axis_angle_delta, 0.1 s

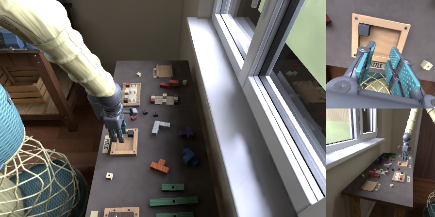R 516 -282 80, 1 1 -100, -58 -81 -2, 31. Base. Camera 400 -803 779, 36 58 -73, 86 -52 1

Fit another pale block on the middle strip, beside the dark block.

position: -2.9 -4.4 0.0; rotation: -0.45 0.31 -0.83 1.2
base: 0.0 0.0 0.0
